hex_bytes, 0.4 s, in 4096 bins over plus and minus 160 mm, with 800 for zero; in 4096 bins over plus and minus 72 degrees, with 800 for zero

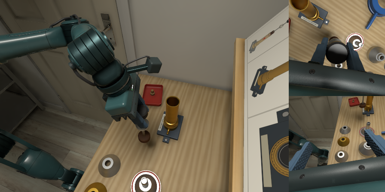R -235 310 -110, 10 41 91, 99 -4 -9, 110. L -30 353 229, 34 94 -3, -8 -1 -100, 37. Base. Camera 591, -6 77 64, 100 7 0

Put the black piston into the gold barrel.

800800800800800800000B344C86D98447FA737C3C800800800
